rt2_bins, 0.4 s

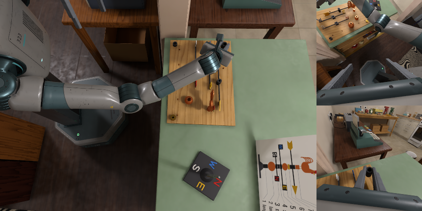R 916 -47 931, 53 61 -58, 75 -66 0, 21. L 358 60 1129, 7 -43 -90, -64 -71 29, 128. Base. Camera 571 -558 1780, -1 30 -95, 99 -15 -6

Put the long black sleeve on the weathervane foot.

0 106 83 181 127 128 109 252 128 128 128 128 128 128 0 128 128 128
